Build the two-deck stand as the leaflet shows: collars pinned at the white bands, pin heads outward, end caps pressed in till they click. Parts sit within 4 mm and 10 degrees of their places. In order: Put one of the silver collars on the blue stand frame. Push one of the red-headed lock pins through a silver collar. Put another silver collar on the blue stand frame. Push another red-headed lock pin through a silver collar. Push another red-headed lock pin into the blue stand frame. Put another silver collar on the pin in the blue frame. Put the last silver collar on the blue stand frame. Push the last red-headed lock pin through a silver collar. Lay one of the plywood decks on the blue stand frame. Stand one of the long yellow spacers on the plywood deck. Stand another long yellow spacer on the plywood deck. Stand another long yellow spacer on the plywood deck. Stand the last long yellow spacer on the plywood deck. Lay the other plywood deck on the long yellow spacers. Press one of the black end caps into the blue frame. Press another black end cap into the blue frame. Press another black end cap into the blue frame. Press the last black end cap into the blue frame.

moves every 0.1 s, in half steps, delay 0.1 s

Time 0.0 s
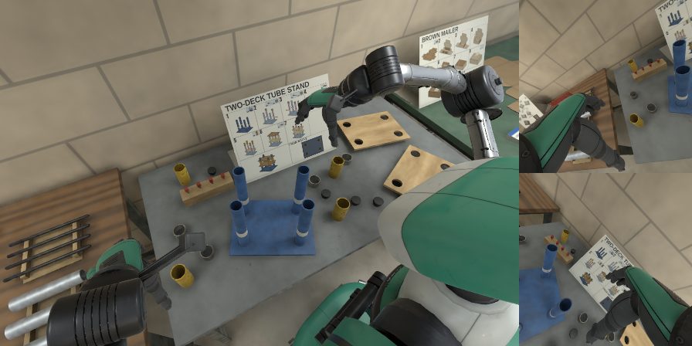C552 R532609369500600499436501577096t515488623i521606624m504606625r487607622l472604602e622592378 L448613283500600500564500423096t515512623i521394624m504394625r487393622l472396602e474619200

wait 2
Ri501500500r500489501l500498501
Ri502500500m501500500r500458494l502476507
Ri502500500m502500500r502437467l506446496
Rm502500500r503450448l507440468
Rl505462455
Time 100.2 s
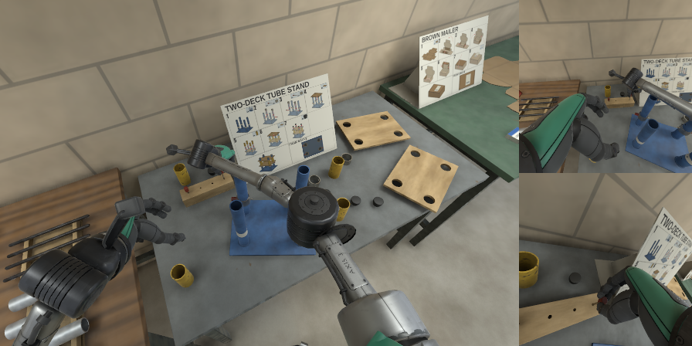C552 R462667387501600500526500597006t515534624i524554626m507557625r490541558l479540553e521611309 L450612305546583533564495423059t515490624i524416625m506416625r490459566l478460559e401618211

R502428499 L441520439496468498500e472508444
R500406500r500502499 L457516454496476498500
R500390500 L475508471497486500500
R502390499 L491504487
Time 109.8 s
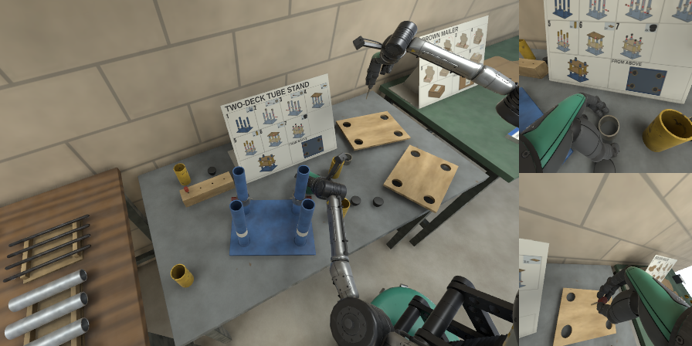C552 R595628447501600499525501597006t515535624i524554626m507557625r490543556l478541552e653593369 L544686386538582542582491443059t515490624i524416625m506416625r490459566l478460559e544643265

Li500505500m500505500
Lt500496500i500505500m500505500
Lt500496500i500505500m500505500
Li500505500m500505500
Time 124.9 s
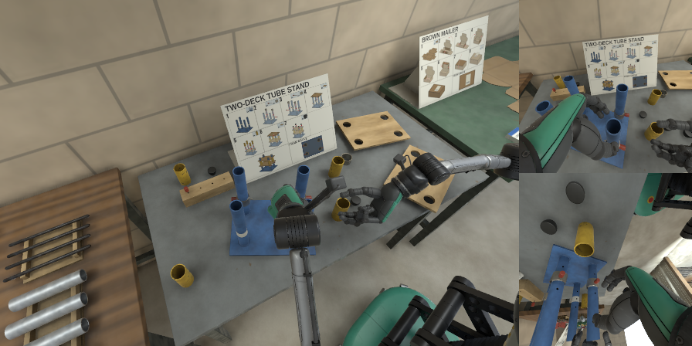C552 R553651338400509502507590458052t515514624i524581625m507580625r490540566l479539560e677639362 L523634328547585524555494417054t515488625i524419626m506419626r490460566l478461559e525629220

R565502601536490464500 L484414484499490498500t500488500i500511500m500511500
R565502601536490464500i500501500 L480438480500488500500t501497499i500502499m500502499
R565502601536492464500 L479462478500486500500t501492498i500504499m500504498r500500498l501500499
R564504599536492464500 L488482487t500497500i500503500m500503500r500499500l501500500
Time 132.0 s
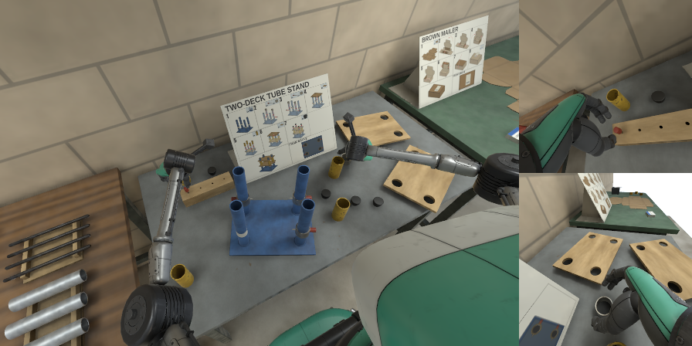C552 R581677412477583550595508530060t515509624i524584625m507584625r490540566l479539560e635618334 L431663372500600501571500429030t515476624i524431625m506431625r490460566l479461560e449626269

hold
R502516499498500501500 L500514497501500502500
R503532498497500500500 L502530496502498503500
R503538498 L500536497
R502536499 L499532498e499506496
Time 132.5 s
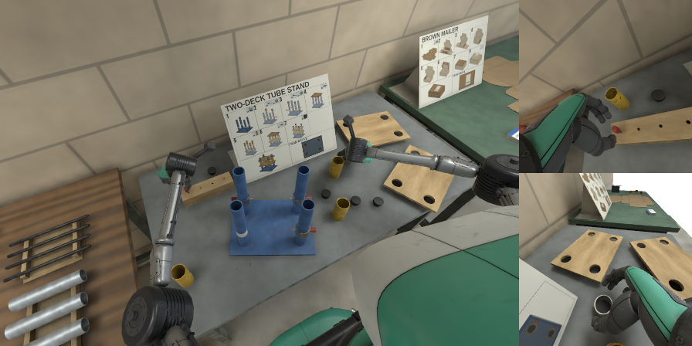C552 R581680412477584549595508530060t515509624i524584625m507584625r490540566l479539560e635619334 L431666372499600501571501430030t515476624i524431625m506431625r490460566l479461560e449627268

R502534499500502500500 L500530497
R502526499 L500524497
R499514498 L502514499
hold
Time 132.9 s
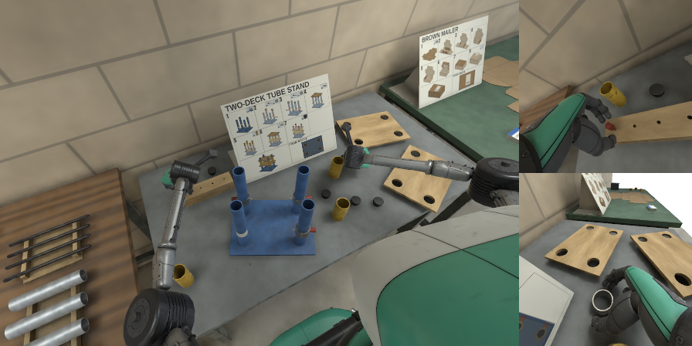C552 R582687412477584549595508529060t515509624i524584625m507584625r490540566l479539560e633622334 L431672372499600501571502430030t515476624i524431625m506431625r490460566l479461560e449629268

hold
hold
Rm499500501 L500500500
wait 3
Rt500504500i500497500m500497500 Lt500497500i500503500m500503500
Rt500506500i500495500m500495500 Lt500495500i500506500m500505500
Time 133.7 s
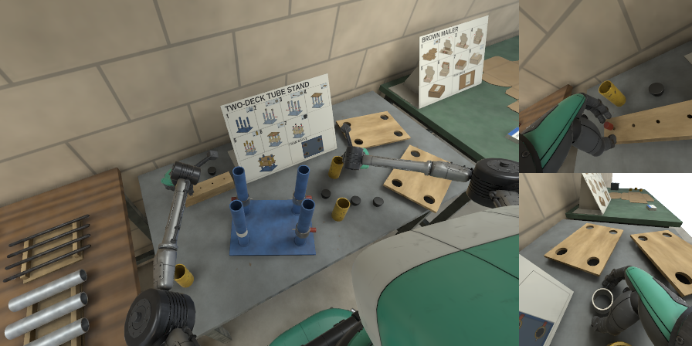C552 R581688412478584550595508529060t515509624i524584625m506584625r490540566l479539560e633622334 L431673372499600502571502430030t515476624i524431625m506431625r490460566l479461560e450629268

Ri500495500m500495500 Lt500495500m500505500
Rt500505500i500495500m500495500 Lt500495500i499506500m500505500
Rt500504500i500495500m500495500 Lt500496500i500506500m500505500
Rt500504500i500495500m500495500 Lt500496500i500506500m500505500
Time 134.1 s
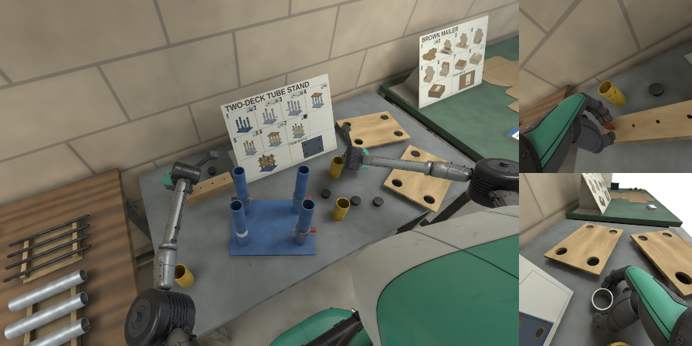C552 R581688412478584550595508529048t515516624i524578625m507579625r490540566l479539560e633622334 L431673372499600502571502430017t515470624i524438626m506438625r490460566l479461560e450629268

Rt500504500i500495500m500495500 Lt500496500i500506500m500505500
Ri500495500m500495500 Lt499495500i500506500m500505500
Rt500504500i500495500m500495500 Lt499495500i500506500m500505500
Rt500499500i500499500m500499500 Lt500498499i499502499m500501499
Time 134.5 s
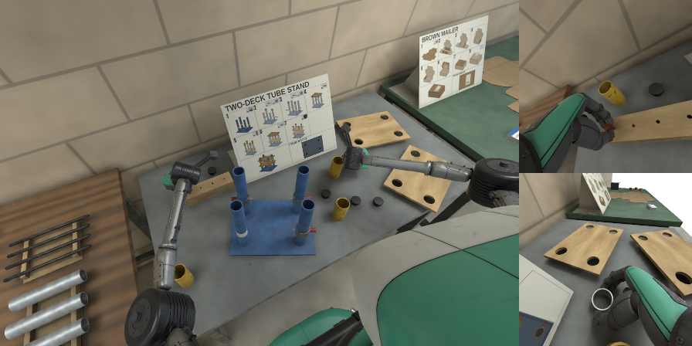C552 R581688412477584550595508529039t515519624i524572625m507574626r490540566l479539560e633622334 L431673372499600502571502430007t515466625i524445626m506443626r490460566l479461560e450629268

Rt500505499i500499499m500498499l500500499 Lt501493497i499503498m500503498r500500499l500500499
Rt501509498i499497499m499496498r500500497l500500498 Lt501488496i498504498m500505497r500500497l500500497
Rt501512498i499495499m499495498l501500497 Li499505498l501500497
Rr500500497 Lt501489497r500500497
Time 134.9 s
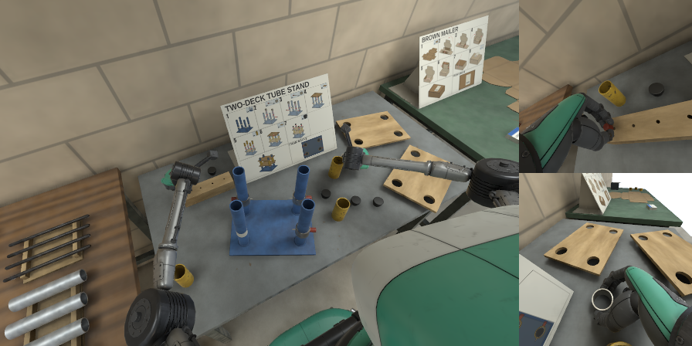C552 R581688412477584549595508529038t515520624i524572625m506573625r490540564l479539558e633622334 L431673372499600502571502430005t515465624i524445626m506443625r490460564l479461558e450629268

Rt500511499m500494499r500500497l501501497 Lr500500497l501499498
Ri500494499r500500497 Ll500500498
Rr500500497l500500498 Lm499506497r500500497l500500498
R500496500r500500497l500500498 L500496500r500500497l500500498
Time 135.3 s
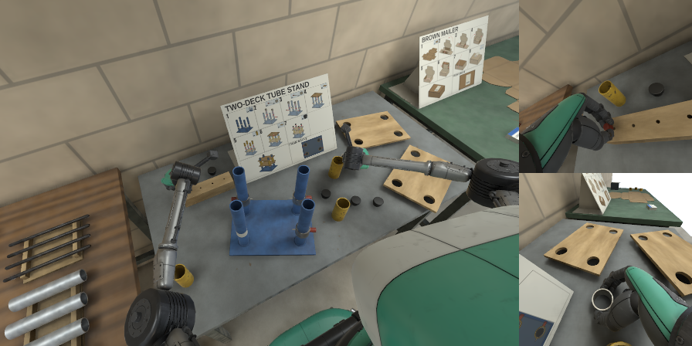C552 R581688412477584550595508529037t515520624i524571625m506572625r490540561l479540555e633622334 L431673372499600502571502430005t515465624i524446625m506443625r490460561l479460555e450629268

R500480500 L500478500
R500460500t501511498i499495499r500501497l500501498 L500458500r500499497l500499498
R502446499 L500446500
R500438497 L502444499
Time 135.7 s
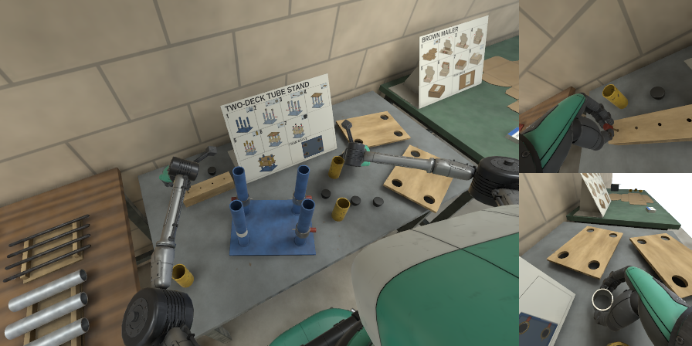C552 R581684412477584550595508529037t515520624i524571625m506572625r490540558l479540553e634621334 L431669372499600502571502430005t515464624i524446625m506443625r490460558l479460553e449628268

R496426495500496500500r499501499l500501499 L504444495499500498500r499499499l500499499
R494412495500492500500 L506448484499498491500
R489400488500488500500 L518468450496494474500
R483388483500484500500r500502499l500501499 L532488415491490457500r500498499l500500499e466512443
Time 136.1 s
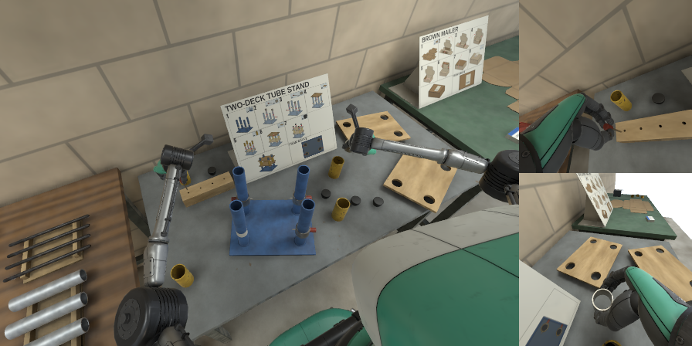C552 R581668411476584549594508532037t515520624i524571625m506572625r490541557l478541552e637616333 L432657370502600501572500430005t515464624i524446625m506443625r490458556l478458552e447624268

R478380479500480500500 L541500396489490447500e464518430
R476378478500478500500 L542502394488488442500
R471384474500478500500 L537504407487488441500
R462392468500478500500 L530506425486488436500
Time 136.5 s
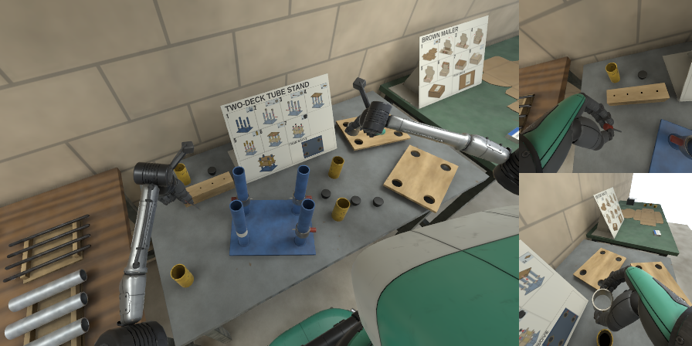C552 R575640406468584544588509547037t515520624i524571625m506573626r490543556l478542551e641608332 L442655347542591495570464438004t515464624i524446625m506443625r490457556l478458551e440628254

R443414452499476498500 L520508442487486433500
R427438437500474500500e476478515 L513512453485486432500
R416466428502474499500 L512522465485486432500
R410488422500474500500 L509532471485486432500
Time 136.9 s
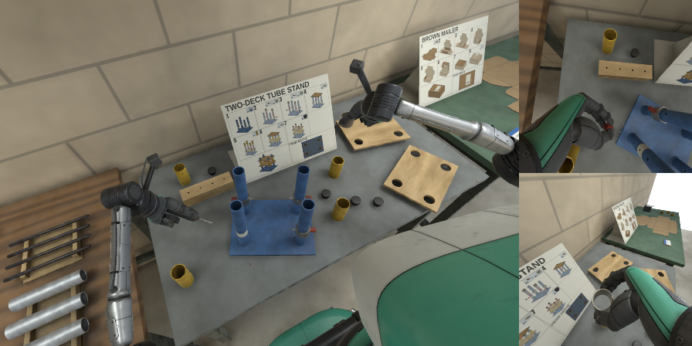C552 R563624396462584539579509560037t515520624i524571625m506572625r490543556l478542551e638603334 L447656336575565492553433449004t515464624i524446625m506443625r490457556l478458551e439633246

R408498421500476500500 L508542480485486432500
R408498421500476500500 L507548485488486435500
R408500421500476500500 L511546487490488448500
R408500421498476501500e434488521 L514538492493492463500
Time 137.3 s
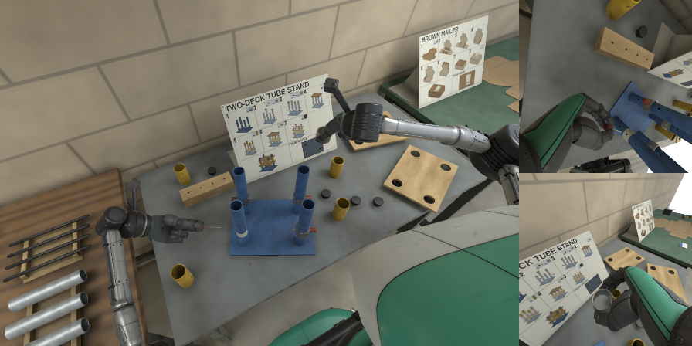C552 R540622377455584530565508575037t515520624i524571625m506572625r490543556l478542551e627603340 L450664331599515498513408463004t515464624i524446625m506443625r490457556l478458551e443640246

R408498421498476501500e436464517 L518528494495496479500
R408498421500476500500e431458513 L519520499
R410498419500476500500e425464509 L512510499
R411500421500476500500e421464503
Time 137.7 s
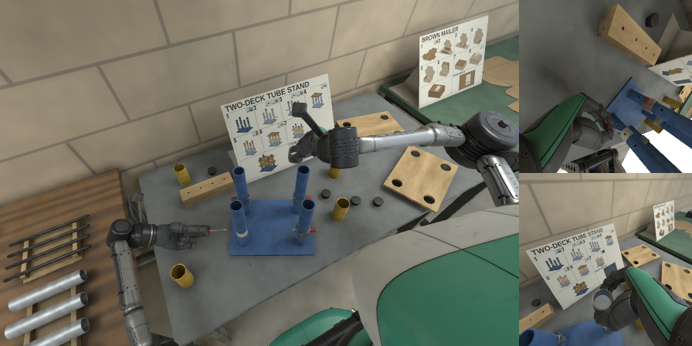C552 R519622360450584522551508586037t515520624i524571625m506572625r490543556l478542551e612597344 L453669330600501500501406466004t515464624i524446625m506443625r490457556l478458551e446644246

R410500422500476500500e417470498
R408498421500478500500e412484494
R410500422498480501500
R413498424498484501500
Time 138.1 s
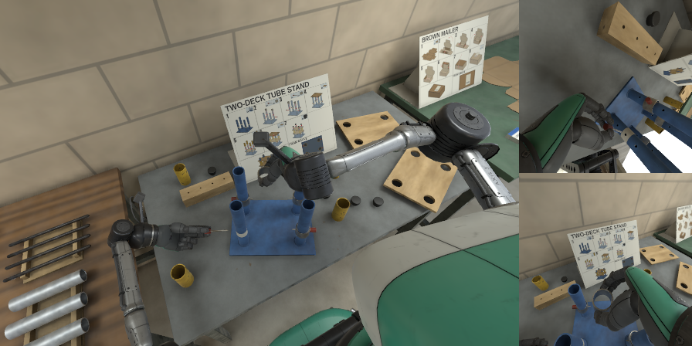C552 R501622345448584514537508592037t515520624i524571625m506572625r490543556l478542551e594591344 L454669330600502500501406466004t515464624i524446625m506443625r490457556l478458551e446644246

R427500437e425474478
R445506451e441454473
R470514472501498502500e469462481
R490522490e491490494
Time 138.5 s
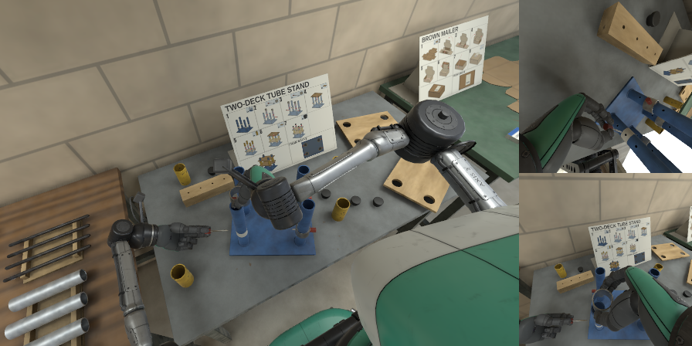C552 R483623331447584510531508595037t515520624i524571625m506572625r490543556l478542551e577586339 L453669330600502500502406466004t515464624i524446625m506443625r490457556l478458551e446644246

R502516499e500500500
R503506500e501504502
hold
hold
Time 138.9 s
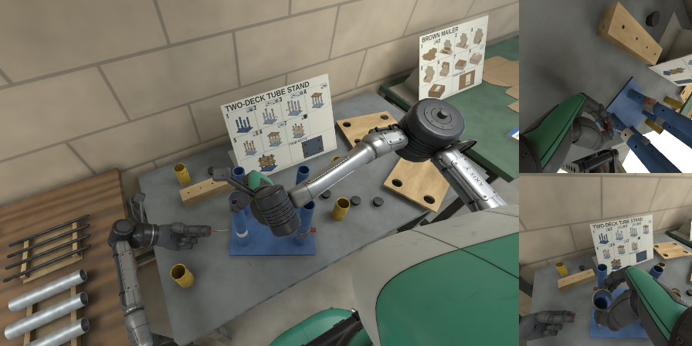C552 R483626330446584510530508595037t515520624i524571625m506572626r490543556l478542551e575584339 L454669330600502500502406466004t515464624i524446625m506443625r490457556l478458551e446644246

hold
hold
R498502501499500498500
R496504501498502497500
R494504502496502495500
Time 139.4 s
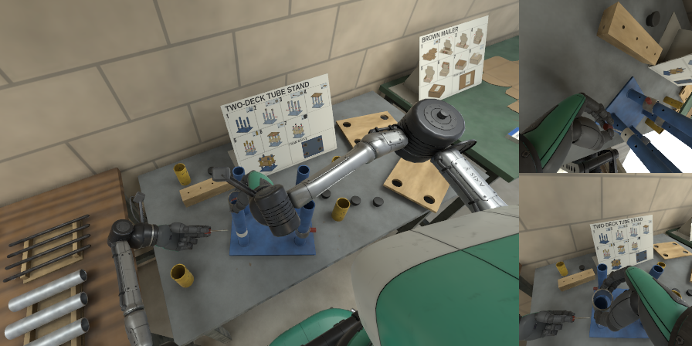C552 R482626330447584509530509595037t515520624i524571625m506572625r490543556l478542551e575585339 L454669330600502500502406466004t515464624i524446625m506443625r490457556l478458551e446644246

R494504502
R497506502499500498500
R500508503499500498500
R500512500
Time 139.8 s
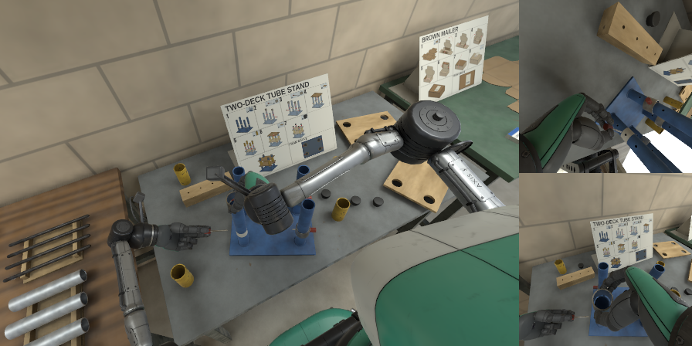C552 R481628331449585508531510595037t515520624i524571625m506572626r490543556l478542551e574585338 L454669330600502500502406466004t515464624i524446625m506443625r490457556l478458551e446644246

R502514499
R502508499
hold
hold
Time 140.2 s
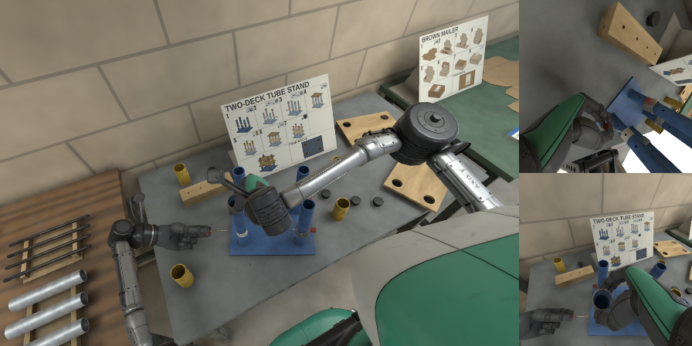C552 R481631331449586508531510595037t515520624i524571625m506572625r490543556l478542551e574586338 L454669330600502500502406466004t515464624i524446625m506443625r490457556l478458551e446644246

R500514500499500498500
R500528500
R500538500
R500542500
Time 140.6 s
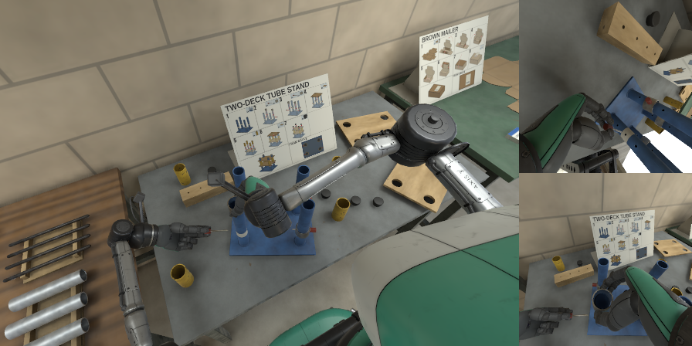C552 R481634331450586507531510594037t515520624i524571625m506572625r490543556l478542551e573588338 L454669330600502500502406466004t515464624i524446625m506443625r490457556l478458551e446644246

R500552500
R500562497
R502566499
R500568500
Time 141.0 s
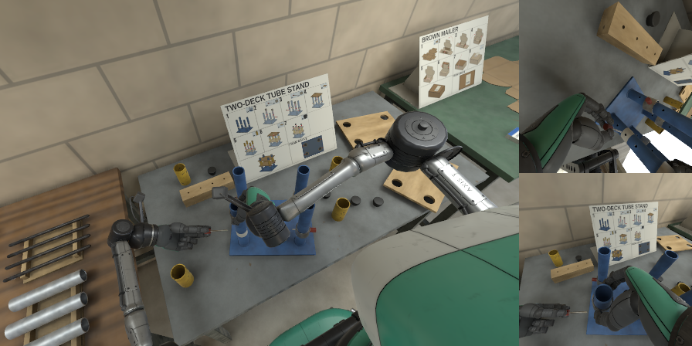C552 R481644331450586507531510594037t515520624i524571625m506572625r490543556l478542551e572593339 L454669330600502500502406466004t515464624i524446625m506443625r490457556l478458551e446644246

R500568500
R500564500
R502554499
R502542499
